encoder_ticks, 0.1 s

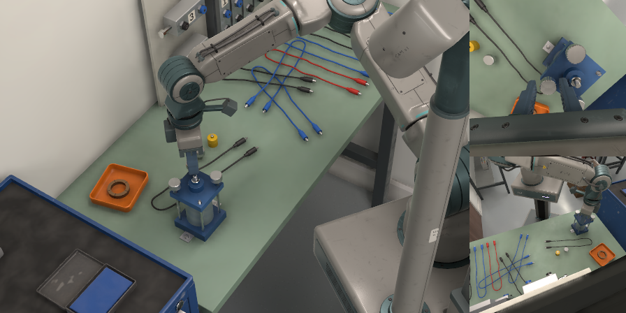R joints -2 63 81 101 -64 77 -161, 383 397 148, -1 0 -100, -98 20 1, 34. Torso joints 513. Base. Camera -678 629 1336, 65 -20 -74, -34 -94 -5
2022,2761,2970,3195,1323,2927,220,34,513,0,0,2048

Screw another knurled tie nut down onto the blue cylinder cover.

2021,2764,2973,3194,1320,2931,184,34,513,0,0,2048
